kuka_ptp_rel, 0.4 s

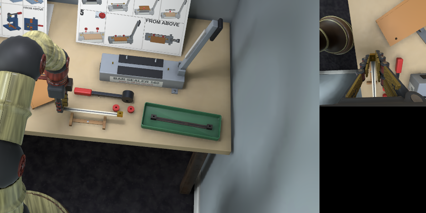R joints 25 17 45 88 0 29 86, 506 -224 81, 0 0 -100, 93 -36 0, 15. Torso joints 286. Camera -391 -116 1665, 44 -24 -86, -30 -95 11

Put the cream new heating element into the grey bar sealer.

PTP_REL {A1 4.19, A2 5.25, A3 -5.90, A4 -8.50, A5 0.30, A6 9.22, A7 -4.48}
GRIP(8.5)
